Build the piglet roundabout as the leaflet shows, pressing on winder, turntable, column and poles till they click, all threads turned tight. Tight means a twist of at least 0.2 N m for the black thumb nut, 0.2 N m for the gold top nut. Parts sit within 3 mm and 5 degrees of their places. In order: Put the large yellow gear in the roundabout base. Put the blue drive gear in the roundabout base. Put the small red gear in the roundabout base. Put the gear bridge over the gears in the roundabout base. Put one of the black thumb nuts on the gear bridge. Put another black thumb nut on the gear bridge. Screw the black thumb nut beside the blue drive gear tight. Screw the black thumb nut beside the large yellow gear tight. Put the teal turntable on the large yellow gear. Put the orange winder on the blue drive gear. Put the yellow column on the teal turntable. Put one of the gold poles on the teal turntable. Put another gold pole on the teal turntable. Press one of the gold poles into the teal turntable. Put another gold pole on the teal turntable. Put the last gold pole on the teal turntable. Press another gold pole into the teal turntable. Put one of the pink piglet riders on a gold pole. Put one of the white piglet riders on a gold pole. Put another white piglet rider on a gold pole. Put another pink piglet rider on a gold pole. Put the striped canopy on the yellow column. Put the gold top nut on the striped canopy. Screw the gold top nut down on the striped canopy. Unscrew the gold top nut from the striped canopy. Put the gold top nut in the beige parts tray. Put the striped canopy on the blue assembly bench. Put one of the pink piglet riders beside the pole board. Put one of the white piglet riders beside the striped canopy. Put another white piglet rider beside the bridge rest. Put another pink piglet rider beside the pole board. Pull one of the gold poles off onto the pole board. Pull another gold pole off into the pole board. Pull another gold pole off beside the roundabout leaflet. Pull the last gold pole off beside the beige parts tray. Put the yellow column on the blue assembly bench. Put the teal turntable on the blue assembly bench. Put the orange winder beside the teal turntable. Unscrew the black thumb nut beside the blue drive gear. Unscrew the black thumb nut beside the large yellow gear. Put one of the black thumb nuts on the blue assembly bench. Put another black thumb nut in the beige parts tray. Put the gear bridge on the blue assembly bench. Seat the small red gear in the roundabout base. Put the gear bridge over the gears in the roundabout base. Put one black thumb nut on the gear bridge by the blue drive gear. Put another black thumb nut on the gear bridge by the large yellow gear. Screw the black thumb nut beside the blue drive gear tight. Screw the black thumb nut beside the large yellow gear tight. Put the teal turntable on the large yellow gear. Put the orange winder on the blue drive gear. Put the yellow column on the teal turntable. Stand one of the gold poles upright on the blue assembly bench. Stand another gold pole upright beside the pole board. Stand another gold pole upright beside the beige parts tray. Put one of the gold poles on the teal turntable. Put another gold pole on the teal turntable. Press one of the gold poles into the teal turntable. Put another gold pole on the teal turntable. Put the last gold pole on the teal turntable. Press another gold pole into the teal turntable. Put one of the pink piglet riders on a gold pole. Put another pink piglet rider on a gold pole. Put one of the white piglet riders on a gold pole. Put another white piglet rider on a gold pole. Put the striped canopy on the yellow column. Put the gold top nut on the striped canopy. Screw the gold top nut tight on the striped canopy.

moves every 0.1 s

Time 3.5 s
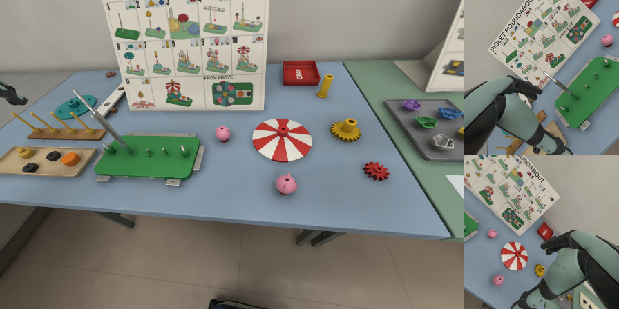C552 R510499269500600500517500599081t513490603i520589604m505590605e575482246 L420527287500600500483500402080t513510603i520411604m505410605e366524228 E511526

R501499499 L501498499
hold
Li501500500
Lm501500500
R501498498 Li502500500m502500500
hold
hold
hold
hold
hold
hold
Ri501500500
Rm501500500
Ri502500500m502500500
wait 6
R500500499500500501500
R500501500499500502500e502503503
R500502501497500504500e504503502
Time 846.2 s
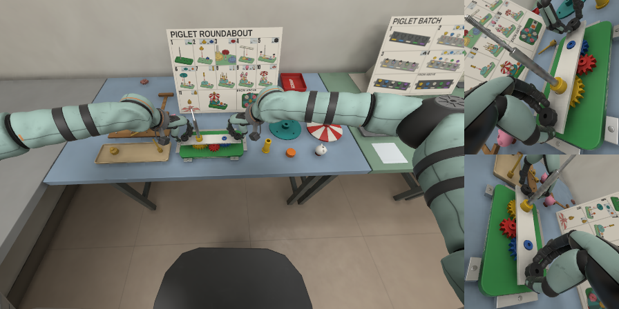C557 R504614344500600500419500559020t513523604i520555605m506556605e586552297 L457615342498600499434498425026t507480604i520441605m504441604e386551282 E501546

L500497501500548498500t500501500
L501496501501533498500t503502500i500499500
L502497500500514498500t504502500m501499500
L501498499t505502501m501499501
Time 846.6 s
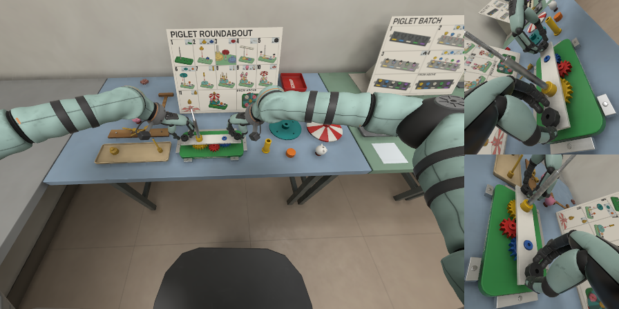C557 R504614344500600500419500559020t513523604i520555605m506556605e586552297 L457614343501600500410500456029t510482604i520440605m505440604e387553282 E501546

Lm501499501
Lt502500500
Lt501495500i500504500m500505500
L500498498501500501500
Li500504500m500505500
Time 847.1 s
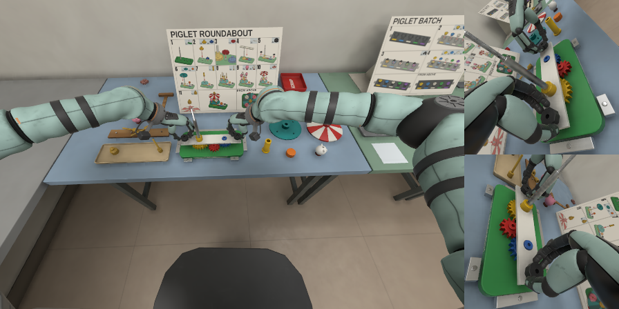C557 R504614344500600500419500559020t513523604i520555605m506556605e586552297 L457614342500600500410500456024t512479604i520443605m505443605e387553282 E501546

L501499499i500501500m500501500
L500500499499486500500t501496499i499501500m500502499
L500499499499466501500t501492498i499503499m500504498
L501498498500456501500t501491498i499504499m500505498
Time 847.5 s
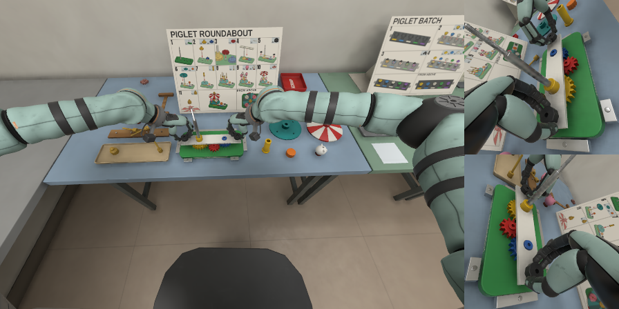C557 R504614344500600500419500559020t513523604i520555605m506556605e586552297 L457615342499600499423499436022t512478604i520443605m506443605e386550282 E501546

L502498498501453500500t502490498i499505499m500506498
L501497500502460499500t502490497i499505499m499508497
L500497500502479499500
L501498499501494500500t505488497i499507498m499508497
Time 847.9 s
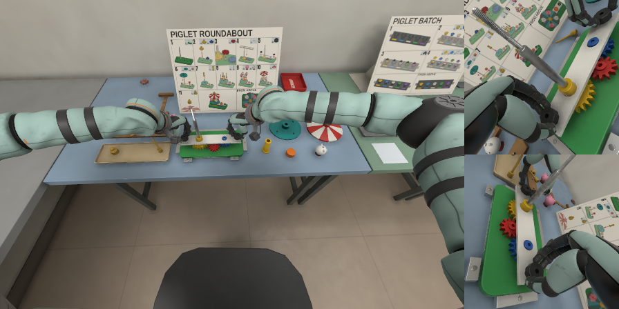C557 R504614344500600500419500559020t513523604i520555605m506556605e586552297 L457615342501600500467500406020t510477604i520444605m505444605e387551283 E501546

Lm500507498
Lt506488497
L501497499
R501497500 L501496499
R501496500 L501496499
R501495499 L501495499
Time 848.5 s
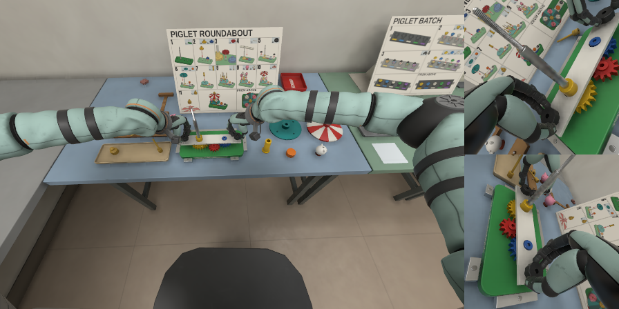C557 R504614344501600500419500559020t513523604i520555605m506556605e587552297 L457614342500600500467500406019t510477604i520445605m506445605e387551283 E501546

R501494499 L501494499
hold
Rt499510497i500497499m500492497
Rt502511497m499490496
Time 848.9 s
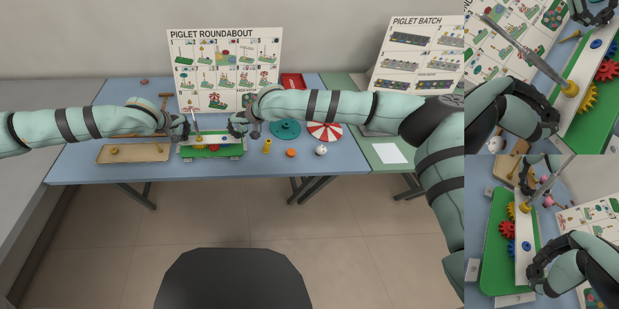C557 R504613344500600500419500559020t508524603i520555605m506557606e587552297 L457613342500600500467500405019t513477604i520444605m505446605e387550283 E501546

Rt502510498i500498500m499491497
R501498499t502507499i500500501m499492498 L501498499
R501496499 L501495499t501488497i500506499m499504499
R500493499i500499500 L501492499
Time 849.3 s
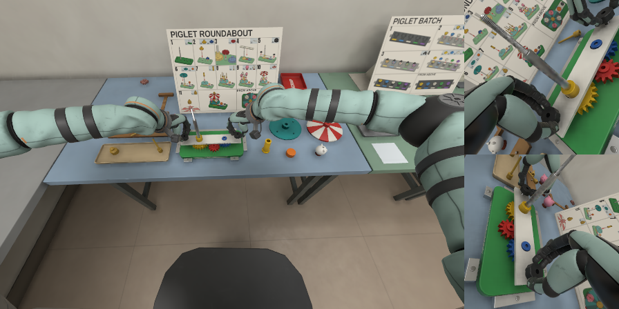C557 R504613344501600500419500559020t510523604i520555605m506557606e587551297 L457613342500600500467500405019t514477604i520444605m505446605e387550283 E501546

R500491499t501507498m500493497 L501491499t501489497m500503499
R500492498 L501492498
Rt502508498 L500495498
Lt500490498
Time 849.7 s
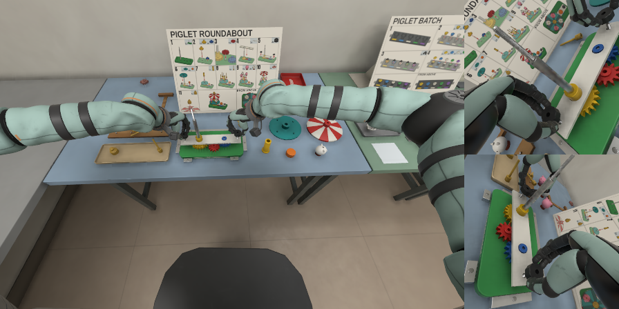C557 R504610344501600500419500559020t511523604i520555605m506556606e587550297 L457610342500600500467500405019t514477604i521444605m505446605e387549282 E501546

hold
hold
R504490501500501500500 L497488498
R509485504500503500500 L489479497500499500500
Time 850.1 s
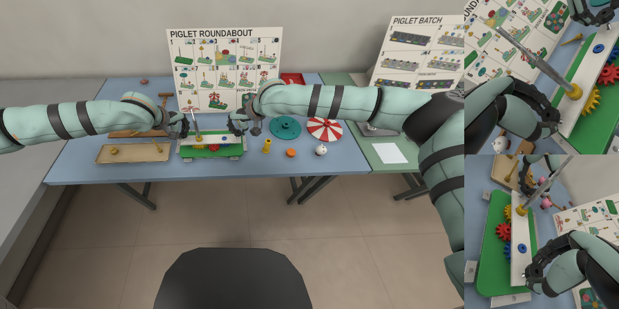C557 R505609344501600500420500560021t512522604i520555605m506556606e587549297 L456608342500600500467500405019t513477604i521444605m505446605e386547282 E501546

R521497509500509499500 L473482494500497500500
R533512516501514498500 L458489492500496500500
R537518519501516498500 L451493492500495500500
R536519518501515498500 L450495491500495500500
